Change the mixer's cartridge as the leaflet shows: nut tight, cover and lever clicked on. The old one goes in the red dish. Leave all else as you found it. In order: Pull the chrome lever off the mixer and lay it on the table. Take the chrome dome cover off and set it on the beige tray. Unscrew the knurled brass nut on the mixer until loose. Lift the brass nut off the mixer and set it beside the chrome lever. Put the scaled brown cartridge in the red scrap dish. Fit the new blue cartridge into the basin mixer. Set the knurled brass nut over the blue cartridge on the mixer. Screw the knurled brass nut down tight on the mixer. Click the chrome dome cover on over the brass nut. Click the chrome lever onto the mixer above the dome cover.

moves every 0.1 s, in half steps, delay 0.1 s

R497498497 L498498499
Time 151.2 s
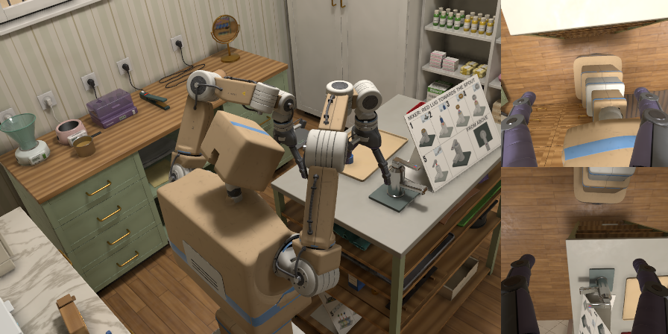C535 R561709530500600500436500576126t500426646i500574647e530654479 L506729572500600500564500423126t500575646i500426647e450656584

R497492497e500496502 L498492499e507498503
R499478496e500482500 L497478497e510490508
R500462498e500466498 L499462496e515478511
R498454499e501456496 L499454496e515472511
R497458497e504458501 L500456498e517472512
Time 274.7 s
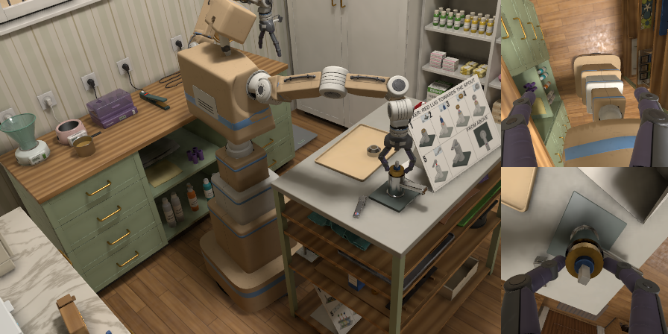C535 R600762596500600499597500474047t500467646i500532646e550684622 L497719790500600500558500419126t500575646i500426647e445650811

R496496501500382500500t500498500i500502500
R494496501500382502500e494476508
R496496501500380502500
R496494501500384500500
R496496499500384500500
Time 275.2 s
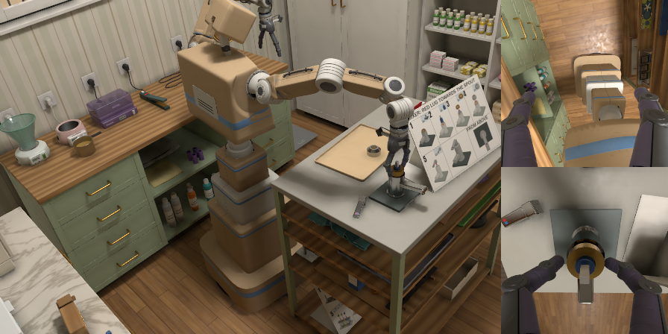C535 R600762596499600499568501573053t500465646i500534646e548678623 L496719791500600500558500419126t500575646i500426647e446650812

R496496499502380500500
R498496500500380500500
R498496500500384500500
R497496503500382500500
R496496501500382500500
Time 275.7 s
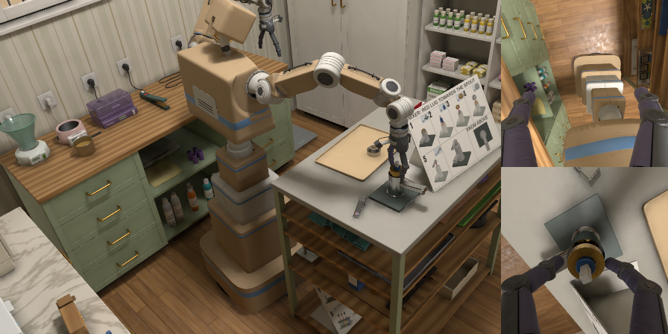C535 R600762596500600499466500594053t500465646i500535646e548674626 L496719791500600500558500419126t500575646i500426647e446650812

R498496500500382500500
R498496500500382500500
R499496502500384500500
R497496503500382500500
R496496501502380500500
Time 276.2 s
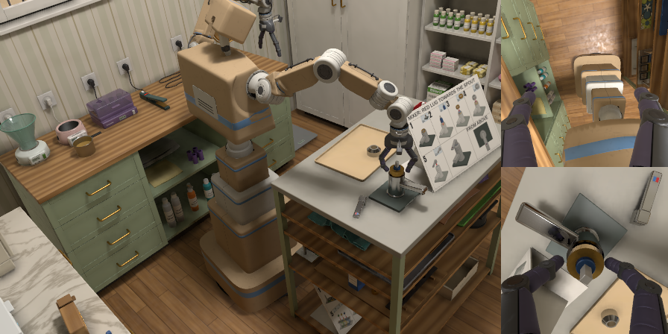C535 R601762596500600499401500513053t500465646i500535646e549672629 L497719791500600500558500419126t500575646i500426647e446650812

R496496501502382500500
R496496501500384500500
R496496501500382500500
R498496500500380500500
R496496501500382500500
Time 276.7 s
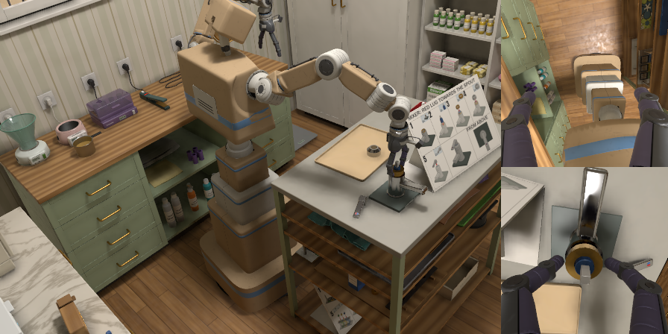C535 R600761596500600499443499418053t500465646i500535646e551673632 L496719791500600500558500419126t500575646i500426647e446650812

R496496501500390502500
R497496503502430501500
R496498501502476500500
hold
R496496501
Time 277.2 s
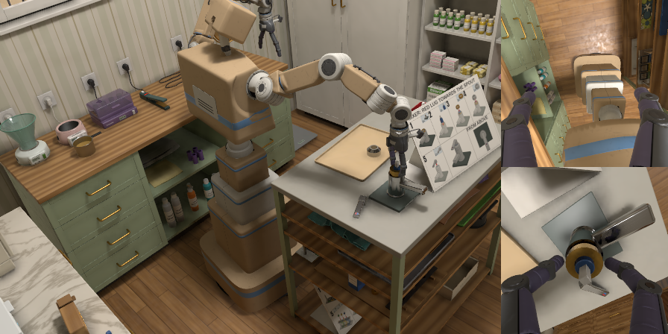C535 R600762596500600500515500401053t500465646i500535646e553675633 L497719791500600500558500419126t500575646i500426647e446650812

Rt500505500i500495500
hold
Rt500505500
R496496501500502500500t500500501i500495500
Rt500503499
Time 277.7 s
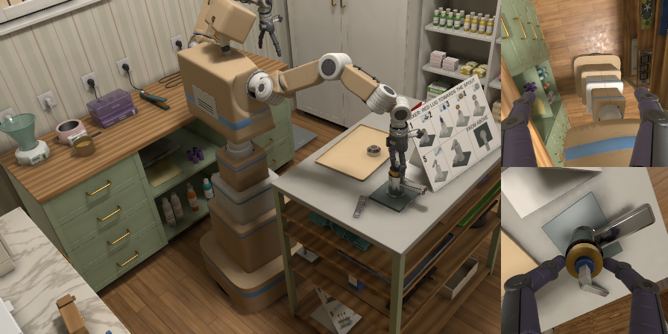C535 R600762596500600500515500401046t500468646i500531646e553675633 L496719791500600500558500419126t500575646i500426647e446650812

R498496500500504500500t500510498i500486497
R498498500500514500500t500517495i500478493
R496498501500552498500t500517495i500476492
R496498501500594498500t500519495i500476492
R498498500500616498500t500518495
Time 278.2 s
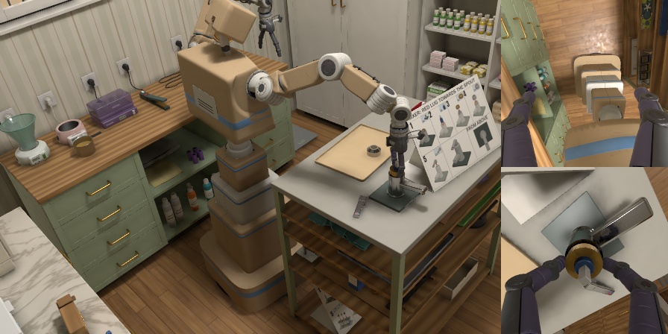C535 R600762596500600500497500400042t500470646i500529646e553675633 L496719791500600500558500419126t500575646i500426647e446650812

R498498500500618500500
R498498500500620500500
R498498500498618500500
R498496500498620499500
R498498499500618498500
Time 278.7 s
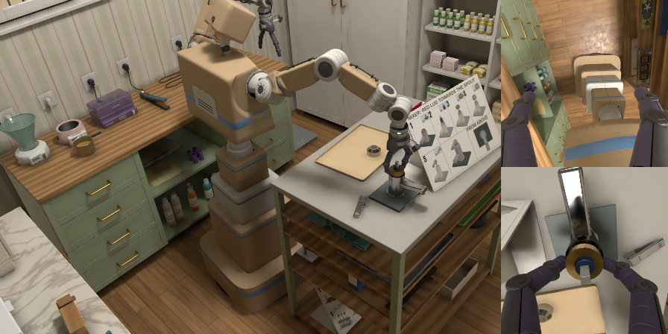C535 R600762596500600500415500447041t500471646i500529646e550672630 L496719791500600500558500419126t500575646i500426647e446650811

R498498499500618498500
R498496499500618500500
R498498499498616500500
R498498499498618500500
R496496499498618499500
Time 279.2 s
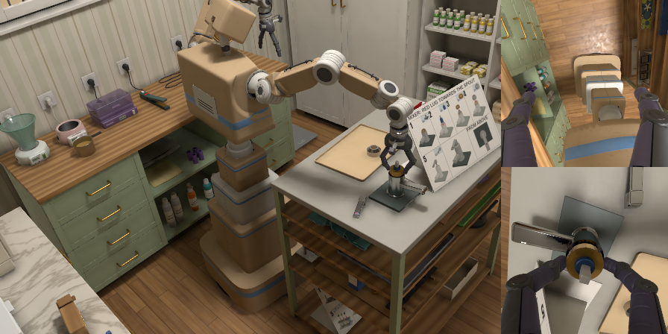C535 R600762596500600500414500551041t500471646i500529646e548673627 L496719791500600500558500419126t500575646i500426647e446650811

R496498499500620498500
R496498499500620498500
R496498499500618500500e505514497
R496498499500620500500
R496496499498620500500
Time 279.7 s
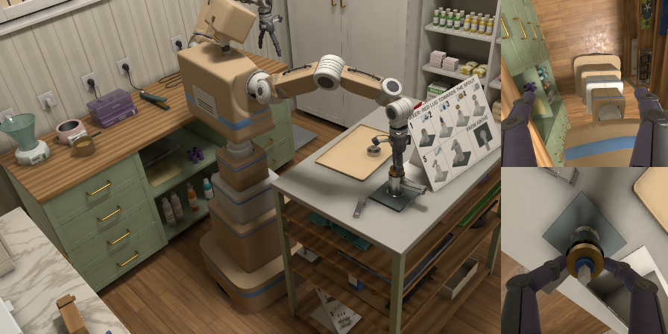C535 R600762596500600500517500599041t500471646i500529646e547676624 L496719791500600500558500419126t500575646i500426647e446650811

R496498499498618500500
R496498499500620498500
R496498499500618498500
R496498501500620500500
R496498501500618500500
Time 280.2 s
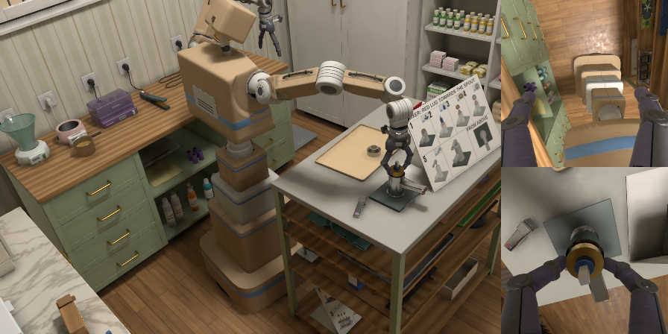C535 R600762596500600500596500528041t500471646i500529646e549681622 L496719791500600500558500419126t500575646i500426647e446650811

R496498501498608499500
R496498499498570500500
R496496499500526500500
hold
hold
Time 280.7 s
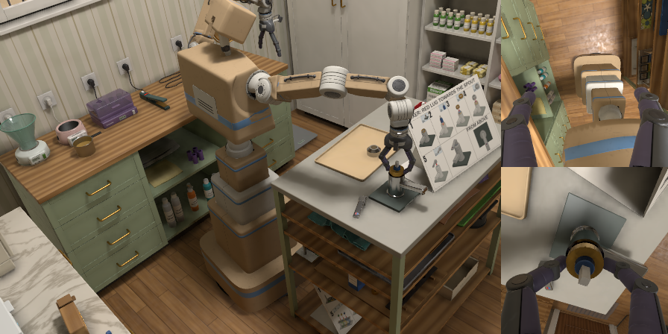C535 R600762596499600499589500455041t500471646i500529646e551685622 L497719791500600500558500419126t500575646i500426647e446650811

Rt500513497i500481495
Rt500504499i500493499
R496498501500492500500t500499500i500501500
R496498501500480500500t500497500i500503500
R496496501500442500500t500496500i500504500
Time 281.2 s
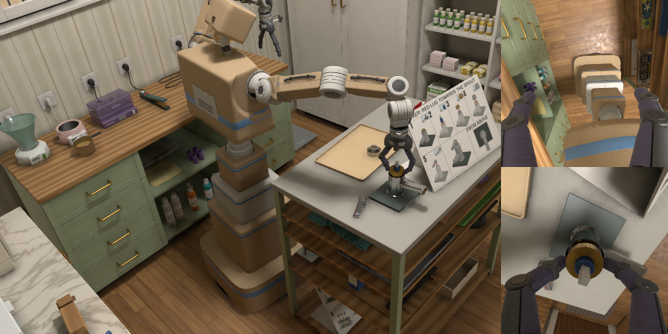C535 R600762596499600500591500458045t500469646i500531646e551685622 L496719791500600500558500419126t500575646i500426647e446650811

R496496501500404500500i500503500
R496494501500386500500
R494494501500382500500t500498500
R496496501500382500500i500501500
R496496501500382500500
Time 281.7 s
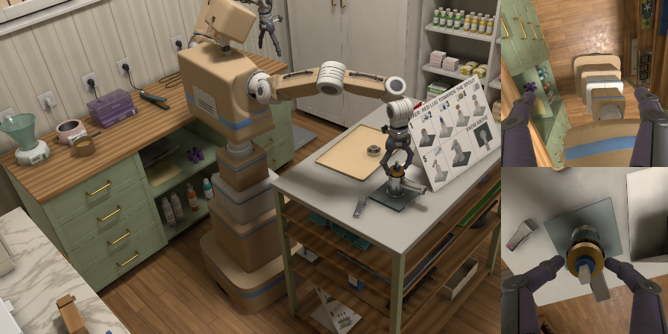C535 R600762596500600499589501546052t500465646i500534646e549681622 L496719791500600500558500419126t500575646i500426647e445650812

R496496499500380500500
R496496499500384502500
R498496500500384502500
R498496500500382500500
R498496500502380500500
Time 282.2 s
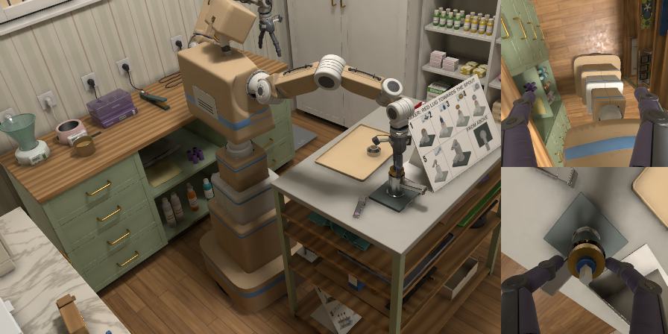C535 R600762596499600499499501600053t500464646i500534646e548676624 L497719791500600500558500419126t500575646i500426647e446650811

R498496500502380500500
R499496502500384500500
R497496503500382500500
R497496503500382500500
R496496501500384500500
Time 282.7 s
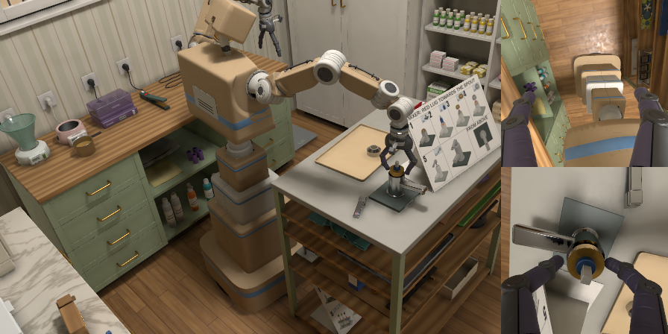C535 R601762596499600499410500544053t500464646i500534646e548673628 L497719791500600500558500419126t500575646i500426647e446650811

R498496500500384500500
R497496503502382500500
R497496503502382500500
R496496501500380500500
R496496501500382500500
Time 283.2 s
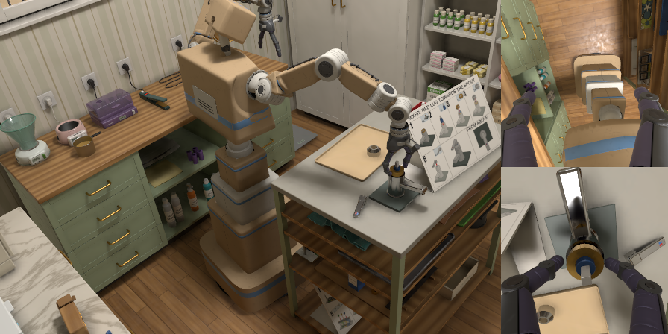C535 R601762596500600499420499440053t500464646i500534646e550672631 L496719791500600500558500419126t500575646i500426647e446650811

R496496501502382500500
R496496501502382500500
R496498501500390500500
R497496503500430500500
R497496503500476500500
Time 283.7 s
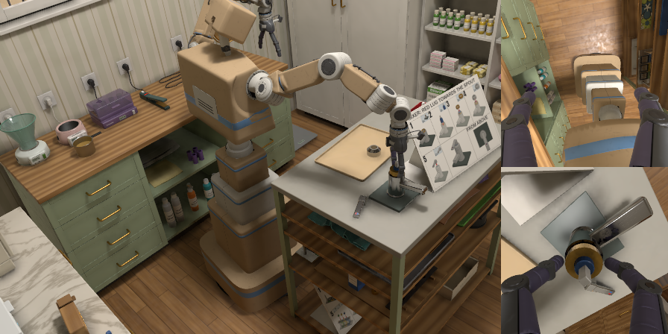C535 R600762596500600499510499401053t500464646i500534646e553675633 L496719790500600500558500419126t500575646i500426647e446650811

hold
hold
Rt500505500i500495500
hold
Rt500505500
Rt500505500i500495500
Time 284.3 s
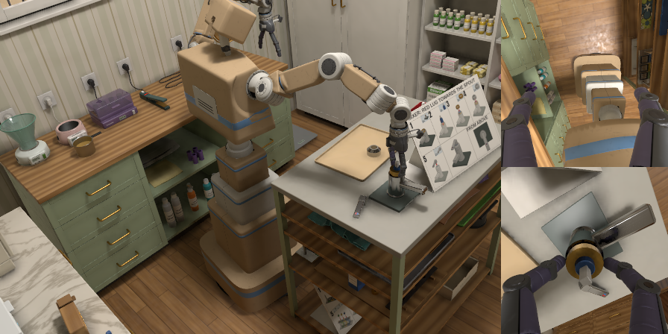C535 R600762596500600499515499401049t500467646i500532646e553675633 L496719791500600500558500419126t500575646i500426647e446650812

Rt500501500i500499500
Rt500518495i500474492
Rt500534485i500452475
Rt500544475i500441458
Ri500442459
R496496501500506500500t500544475i500441458
R496496499500518500500
R498496499500556500500
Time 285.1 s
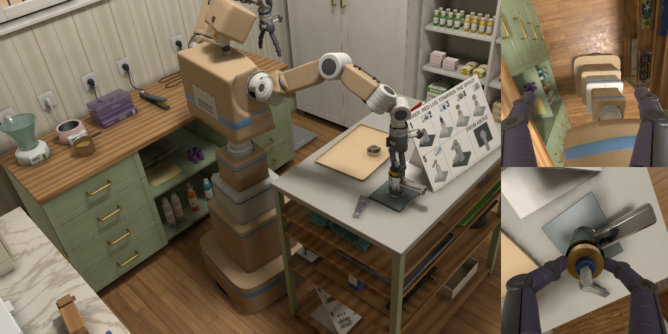C535 R600762596500600499513499401039t500473645i500529646e553675633 L497719791500600500558500419126t500575646i500426647e445650811

R498498499500596498500
R498498499500614498500
R498498499500618498500
R498498499500618498500
R498498499500618498500
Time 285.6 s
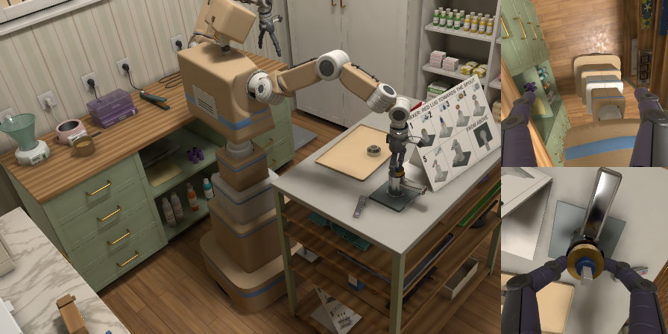C535 R601762596500600500437500422039t500473645i500529646e551673632 L496719791500600500558500419126t500575646i500426647e446650811

R498498499500618500500
R498498499500618500500
R498498499500618498500
R496498499500616498500
R496498499498616499500
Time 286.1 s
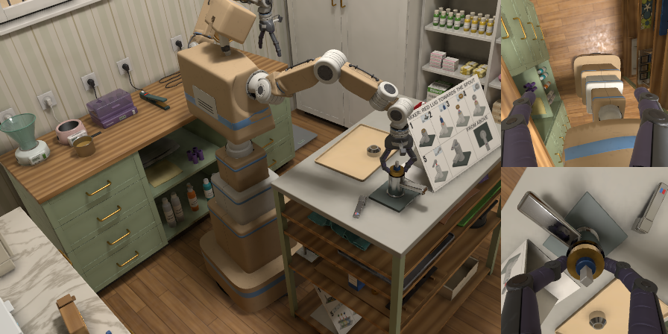C535 R601762596500600500402500520039t500473645i500529646e549673628 L496719791500600500558500419126t500575646i500426647e446650811

R496498499498618499500
R496498499500616498500
R496498499500618498500
R496498499500618500500e505512497
R496498499498616500500
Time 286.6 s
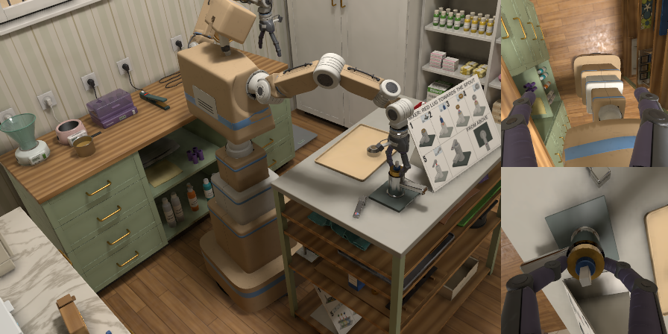C535 R600762596500600500472500596039t500473645i500529646e547675624 L496719791500600500558500419126t500575646i500426647e446650811

R496498499498618499500
R496498499498616499500
R496498499500616500500
R496498499500614500500
R496498501498596500500
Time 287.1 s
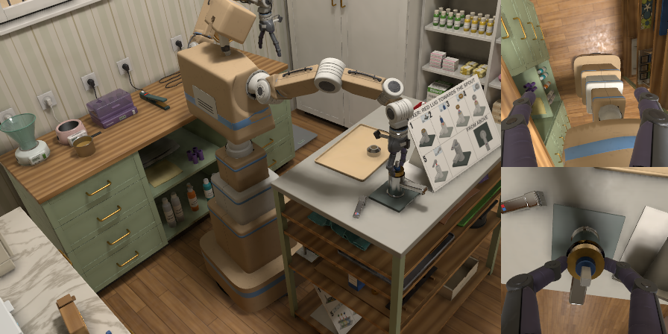C535 R600762596500600500572500570039t500473645i500529646e548679622 L496719791500600500558500419126t500575646i500426647e446650811

R496498499498576500500
R496498499498556500500
R496498499498542500500
R496498499498530500500
R496498499500520500500
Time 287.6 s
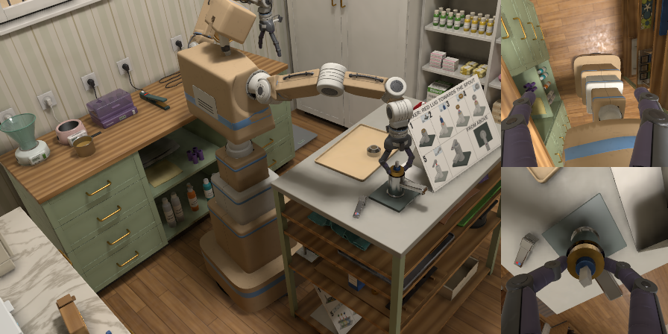C535 R600762596500600500599500514039t500473645i500529646e549682622 L496719791500600500558500419126t500575646i500426647e446650811

R496498499500512500500
hold
hold
R496498499498510500500
R496498501498520500500
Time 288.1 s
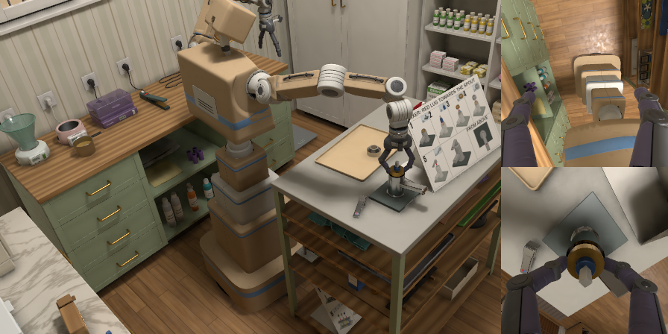C535 R600762596500600500600500500039t500473645i500529646e549683621 L496719791500600500558500419126t500575646i500426647e446650811

R496498501500516500500
R496498499500506500500
hold
hold
R496498501500514500500
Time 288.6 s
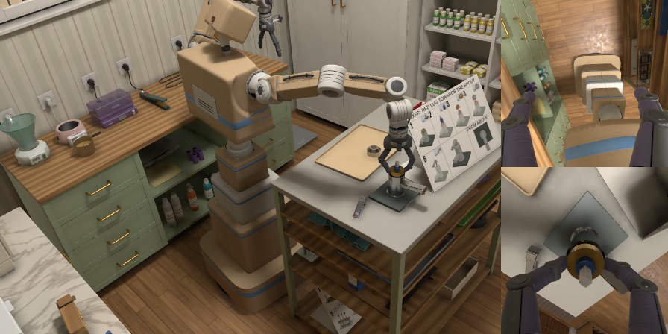C535 R600762596500600500600500491039t500473645i500529646e549683621 L496719791500600500558500419126t500575646i500426647e446650811

R496498501500522500500
R496498501500516500500
hold
hold
R496498501500514500500
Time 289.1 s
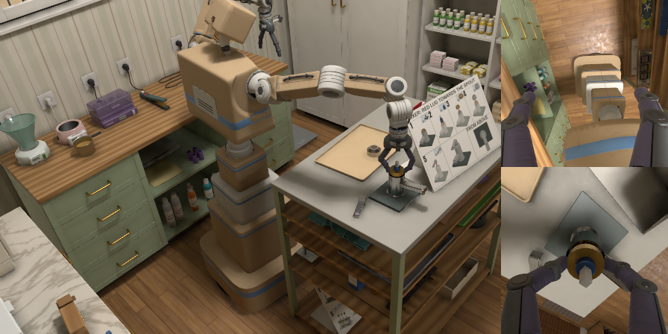C535 R600762596500600500598500481039t500473645i500529646e549683621 L496719791500600500558500419126t500575646i500426647e446650811

R498498500500524500500
R498498500500518500500
hold
hold
R496498501498514500500
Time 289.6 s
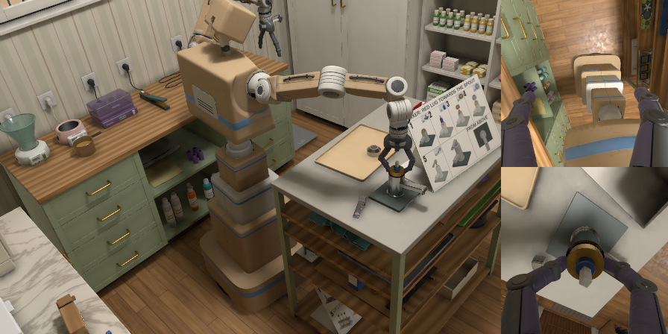C535 R600762596500600500596500471039t500473645i500529646e550684622 L496719791500600500558500419126t500575646i500426647e446650811

R496498501498526500500
R498498500500526500500
R496498501500522500500
R496498501500516500500
hold
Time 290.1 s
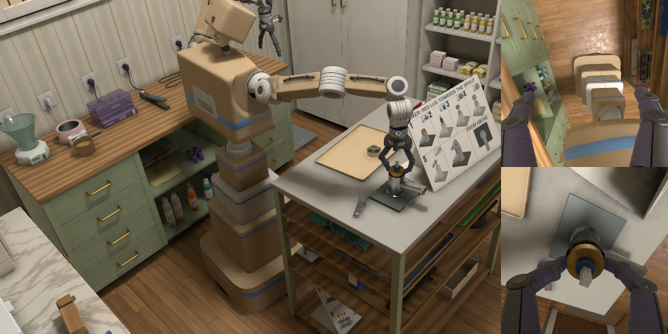C535 R600762596500600499590500456039t500473645i500529646e550685622 L496719791500600500558500419126t500575646i500426647e446650811

hold
R496498501500516500500
R498498500500526500500
R498498500500530500500e503500505
R496498501500526500500
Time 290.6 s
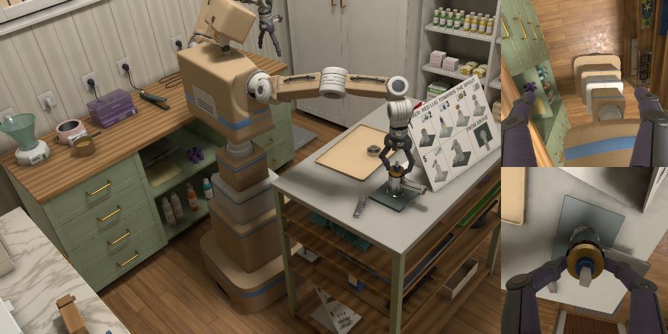C535 R600763596500600499585500447039t500472645i500529646e551685622 L496719791500600500558500419126t500575646i500426647e446650811

hold
R495498495500508500500
R493498496
hold
hold
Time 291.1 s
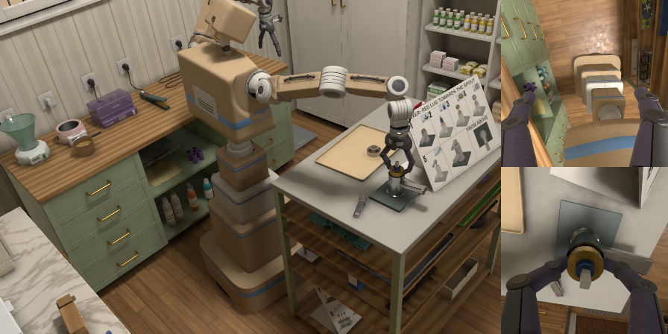C535 R601762597500600500580500440039t500473645i500529646e550685622 L496719791500600500558500419126t500575646i500426647e446650811

Rt500534484i500450472
Rt500512497i500480495
R493496496t500499500i500501500
R493494496t500497500i500503500
R493478497t500496500i500504500
R494456501t500488500i500512500
R491432506500496500500t500486500e499462523
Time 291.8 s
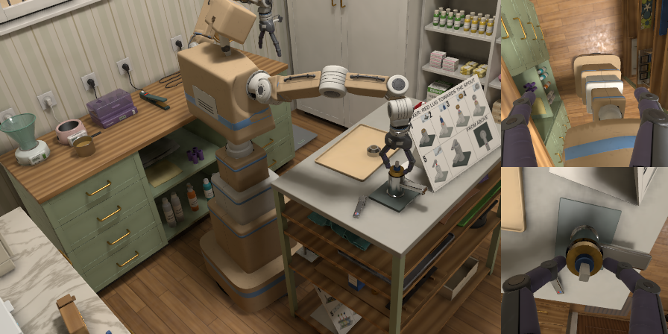C535 R600760596500600500579500439048t500467645i500533646e550684622 L496718790500600500558500419126t500575646i500426647e446650811

R485418514500492500500t500491500i500508500e489446523
R465442535500482500500t500498500e459442493
R445470556500474500500t500501501e430444463
R439494574500468500500e425454460
R444510587500468500500e444472472
